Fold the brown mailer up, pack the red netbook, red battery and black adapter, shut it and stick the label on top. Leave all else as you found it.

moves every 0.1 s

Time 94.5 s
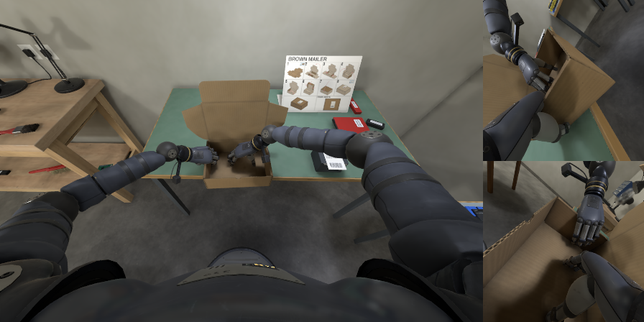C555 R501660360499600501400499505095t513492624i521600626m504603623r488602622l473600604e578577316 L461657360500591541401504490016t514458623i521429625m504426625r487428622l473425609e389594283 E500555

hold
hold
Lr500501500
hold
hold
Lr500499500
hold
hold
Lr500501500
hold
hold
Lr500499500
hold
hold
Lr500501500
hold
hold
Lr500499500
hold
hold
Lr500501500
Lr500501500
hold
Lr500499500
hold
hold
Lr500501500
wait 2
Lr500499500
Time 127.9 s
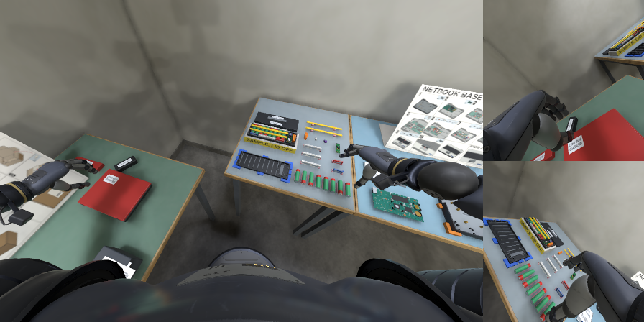C555 R590611322497598517486482597094t516492624i521600626m504602625r488603622l472602604e638550224 L371619318512591539472541413030t515476625i522431626m504432626r487429623l471429610e383592203 E500555

L486517457517501494500r500495499l501494499
L485520455516501495500
L488529463514500496500
L491538475512500496500
L494544484511501496500
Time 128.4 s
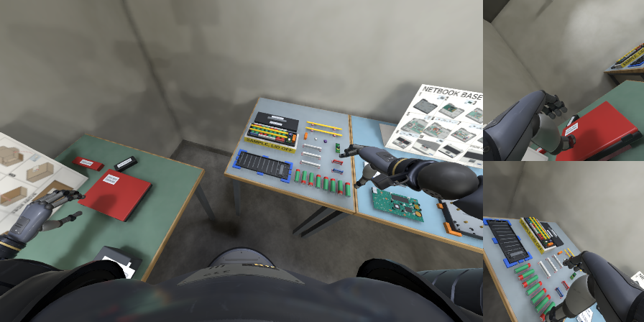C555 R590612322497598517486482597094t516492624i521600626m504602625r488603622l472602604e638550224 L364633296521573565477568431046t515484625i521423626m504423625r487422622l472420609e404610199 E500555

L496545489511501496500
L498542497511500496500e506517525
L501536504511500497500e501514527
L502527507507500498500
L503519507
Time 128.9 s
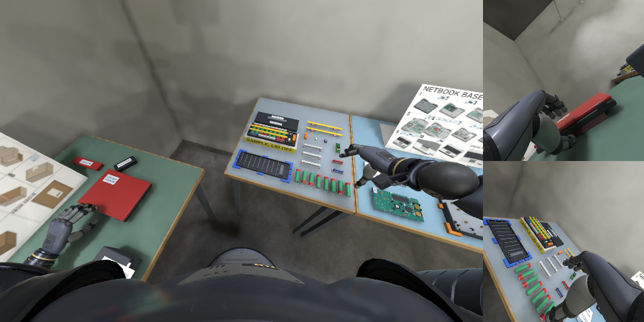C555 R590611322497598517486482597094t516492624i521600626m504602625r488603622l472602604e638550224 L363652296526557578482582446046t515484625i521423626m504423625r487422622l472420609e408618212 E500555

L501509505
L501504502
hold
Lt500505500
Lt500506500
